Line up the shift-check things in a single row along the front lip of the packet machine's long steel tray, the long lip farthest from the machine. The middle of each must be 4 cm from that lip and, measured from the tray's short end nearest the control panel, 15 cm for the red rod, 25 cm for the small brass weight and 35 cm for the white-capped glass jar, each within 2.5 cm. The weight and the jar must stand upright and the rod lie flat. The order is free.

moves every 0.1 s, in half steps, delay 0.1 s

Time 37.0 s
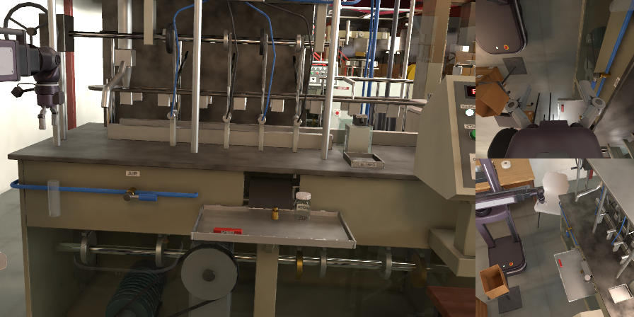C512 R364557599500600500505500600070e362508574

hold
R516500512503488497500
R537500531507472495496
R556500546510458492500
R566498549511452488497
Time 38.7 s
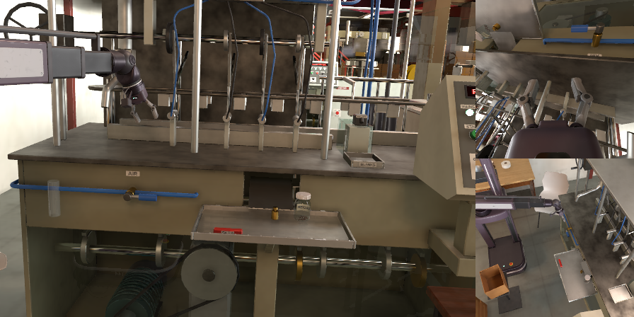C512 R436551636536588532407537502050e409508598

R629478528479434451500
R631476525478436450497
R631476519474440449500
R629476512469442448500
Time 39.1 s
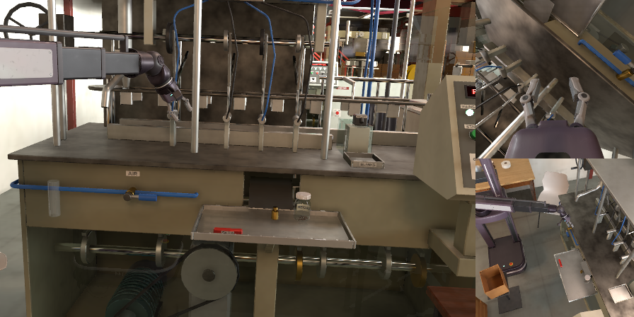C512 R464546642549578538437562454044e428508601

R626474510468444449500
R625474505465448449495
R620474501464452451500
R616474497464454451497
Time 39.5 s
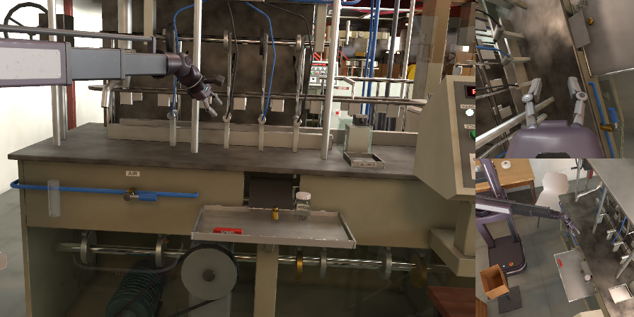C512 R491541643561568541485560421039e447508603

R612474493462456452500
R607476492461460454500
R600478491461464457500
R594478488463468458496
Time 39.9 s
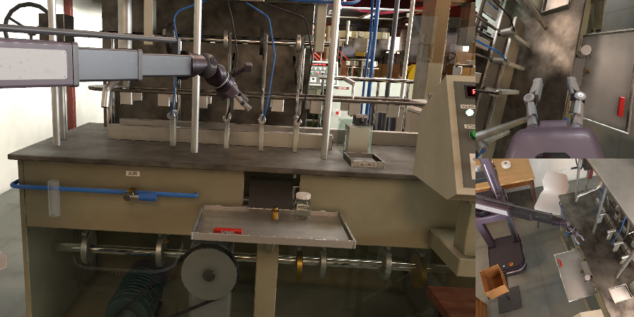C512 R514536642569558543528533410037e465508602

R586478486464472462500
R581480485466474463500
R558484490475482474500
R525492493490492488500
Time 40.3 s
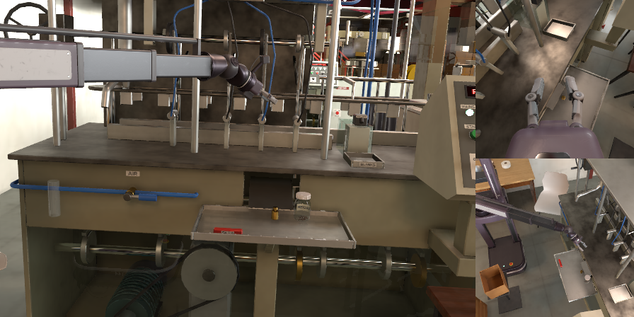C512 R531533639575550543549501413033e478508600

hold
hold
hold
R501502501
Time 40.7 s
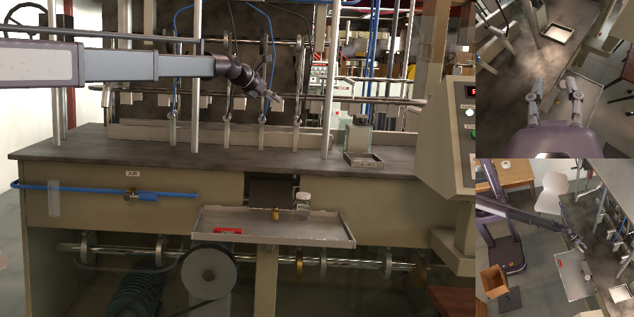C512 R531532639575550543550500413033e478508599

R500508503e500508503
R500516500e499516501
R500522500e500522500
R500528500e500528500
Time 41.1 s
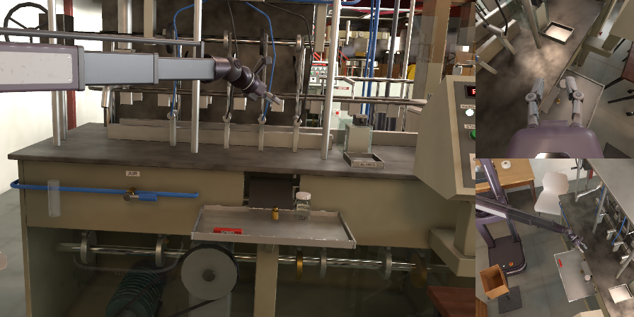C512 R531535639575550543550500413033e478511599

R500536500e500536500
R500542500e500542500
R500548500e501542501
R500554500e503544503
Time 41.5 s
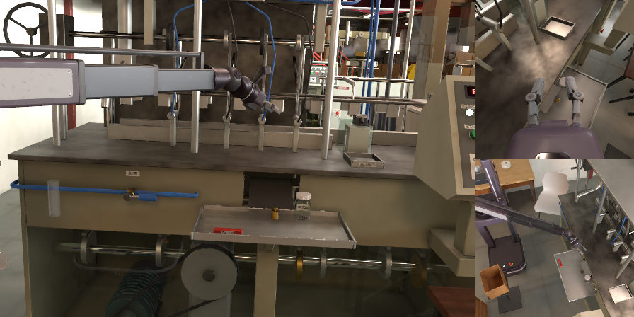C512 R531544639575550543550500413033e478519600

R500558500e503544503
R500556500e503544503
R501554499e501544501
R501550499e500544500
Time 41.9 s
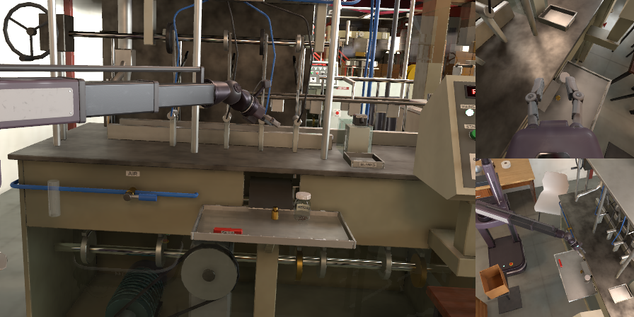C512 R531555639574552543550500413033e478529600

R500548500e500544500
R500552500e499544501
R500554500e501544501
R500552500e501544501
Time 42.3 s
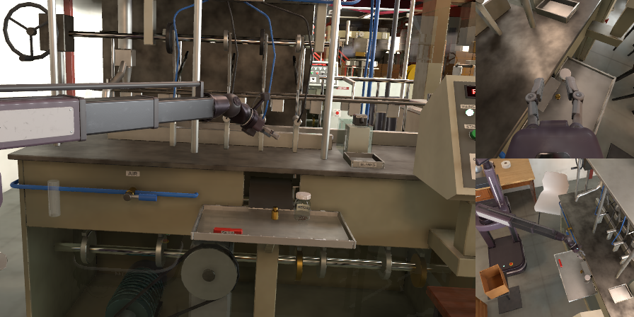C512 R531565639574552543550500413033e478539600

R500552500e500544500
R500552500e500544500
R500550500e500544500
R500550500e500544500
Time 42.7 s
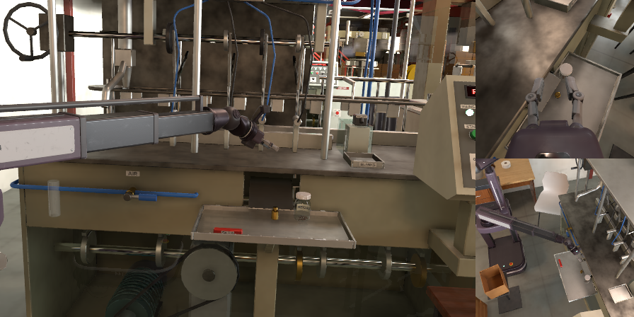C512 R531575639574551543550500413033e478549600

R500550500e500544500
R500552500e501544501
R500552500e501544501
R500552500e500544500
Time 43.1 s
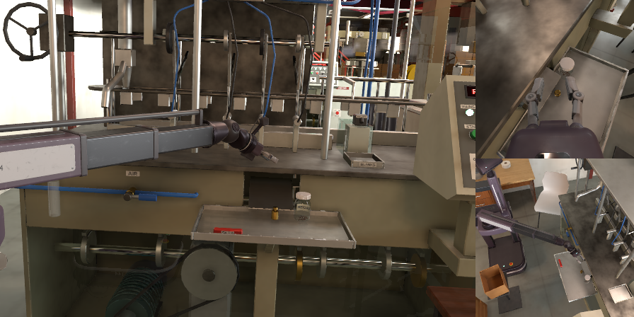C512 R531585639574551543550500413033e478559600

R500552500e500544500
R500550500e500544500
R500550500e500544500
R500552500e500544500
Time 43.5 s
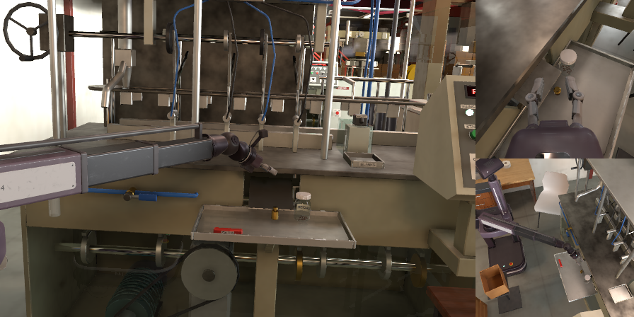C512 R531595639574551543550500413033e478569600

R500552500e501544501
R500552500e500544500
R500550500e500544500
R500550500e500544500
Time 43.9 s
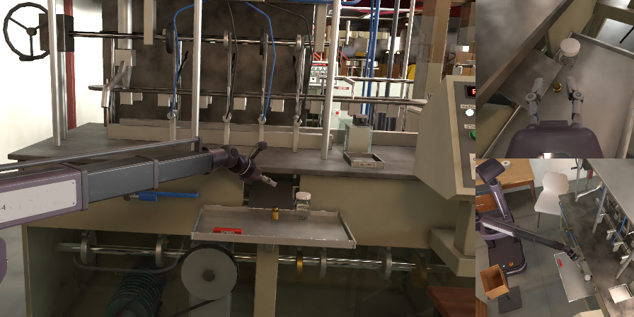C512 R531605639574551543550500413033e478579600

R500550500e500544500
R501552499e500544500
R501550499e500544500
R500546500e499544499
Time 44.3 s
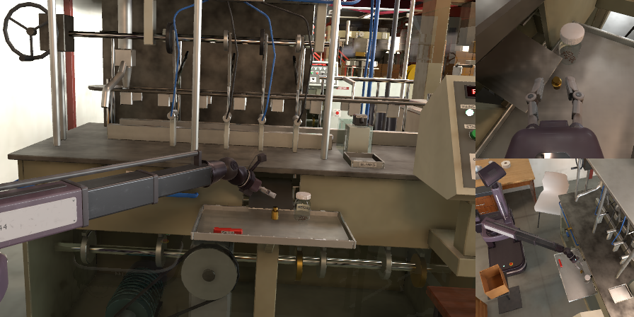C512 R532614639574551543550500413033e478589600

R500540500e496544499
R500532500e497536500
R500522500e500522500
R500510500e500510500
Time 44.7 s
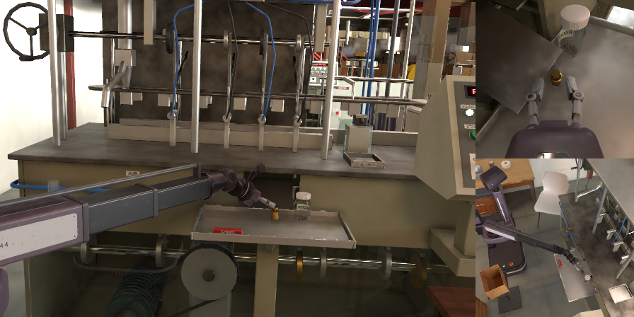C512 R532622639575550543550500413033e478597600

R500504500
hold
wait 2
R517502508499500501500
R532504515
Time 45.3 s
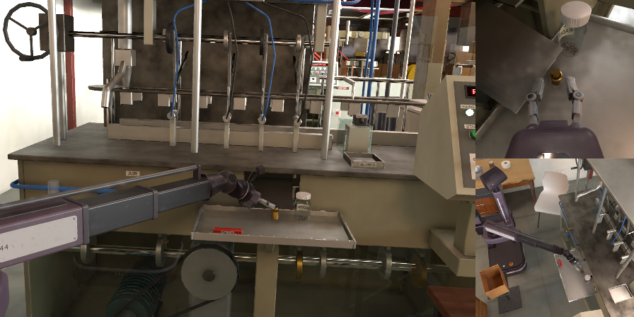C512 R532622639575550543550500413033e479598600

R535508518499500504500
R526508513497502506500
R515506508
hold
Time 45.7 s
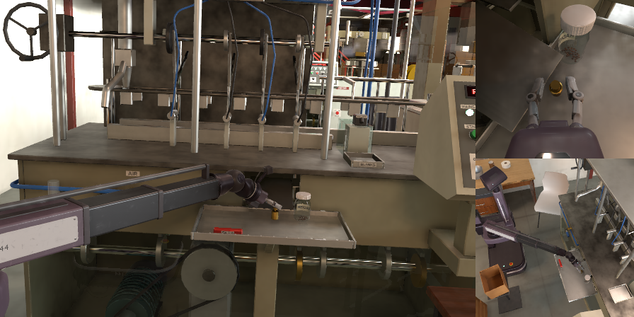C512 R538623643574553542549500413033e485598604

hold
R500500500500498500466
hold
hold
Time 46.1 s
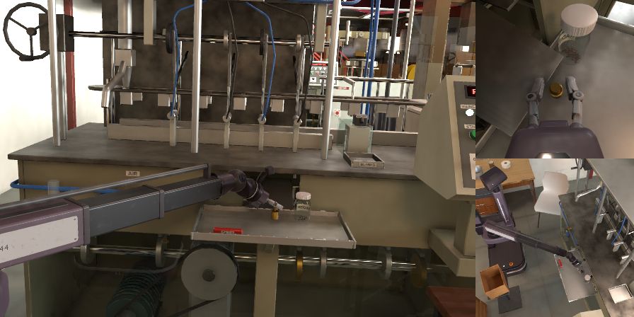C512 R538624643573553542550500413032e485598604

hold
hold
hold
hold
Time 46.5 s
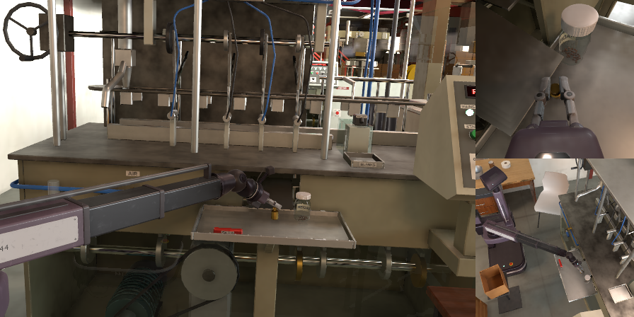C512 R538624643573553542550500413012e485598604

hold
R500492500503500494500
R500482500505500488500
R500478500506502487500
R501478499508502488500
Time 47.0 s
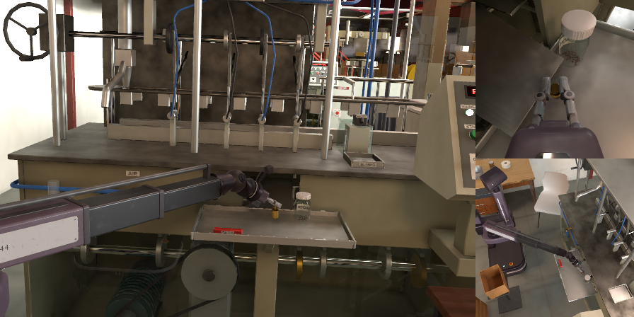C512 R539621643576548543550500413012e484598603

R501484499505500491500
hold
hold
hold
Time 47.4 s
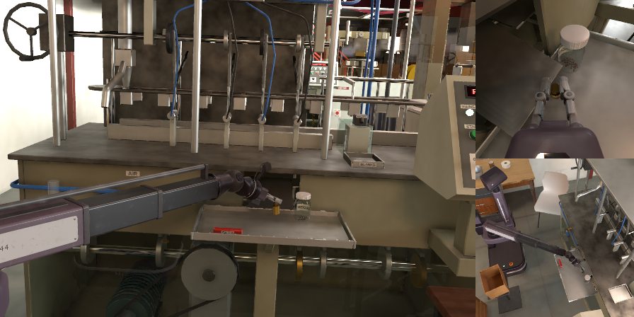C512 R539619643579543544549500413012e483598603

R496500480
R494502456500504500500
R489502425500506503500
R486504403500508503500
R485502392499508501500
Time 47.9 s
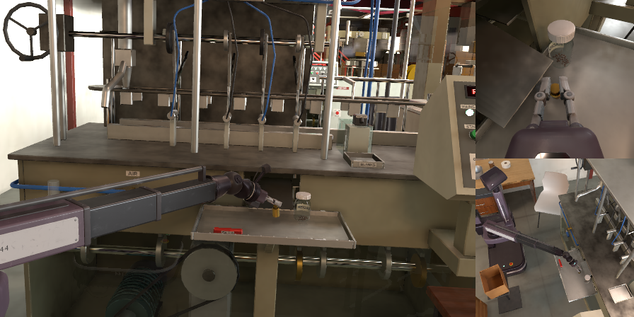C512 R537619631579544542547500412012e480598590

R485504392497508503500
R486504403497508503500
R488506416499506504500
R492514444496504507500
